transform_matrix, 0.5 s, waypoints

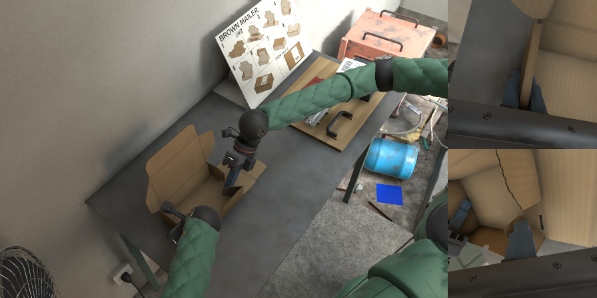R 627 277 45, -6 57 -82, 12 -81 -57, 0. L 632 478 20, 56 11 -82, 14 -99 -4, 10. Camera 125 673 1041, 49 -38 -79, -67 -74 -6
right matrix: 0.990 0.124 -0.065 0.627 0.139 -0.812 0.566 0.277 0.017 -0.570 -0.822 0.045; gripper: 0.000
left matrix: 0.817 0.137 0.561 0.632 0.093 -0.990 0.107 0.478 0.570 -0.036 -0.821 0.020; gripper: 0.010

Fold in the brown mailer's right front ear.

right matrix: 0.990 0.126 -0.069 0.630 0.143 -0.811 0.567 0.279 0.015 -0.571 -0.821 0.042; gripper: 0.004
left matrix: 0.805 0.148 0.575 0.635 0.092 -0.988 0.125 0.482 0.586 -0.048 -0.809 0.016
